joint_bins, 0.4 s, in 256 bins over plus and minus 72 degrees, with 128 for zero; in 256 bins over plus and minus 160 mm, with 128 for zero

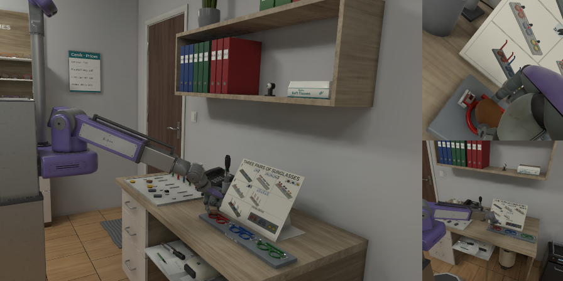R joints 38 70 124 31 -44 -55, 607 -342 50, 0 0 -100, 100 -3 0, 12, tips 15 30 122, 15 82 123, 7 32 70, -8 28 64, -17 31 56. Torso joints 706. Base. Camera -260 -1534 618, 57 81 -15, 82 -57 4

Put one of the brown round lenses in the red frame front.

128 127 129 129 129 127 0 128 128 128 128 128 128 128 128 128 128 128 128 128 128 128 128 128 128 128
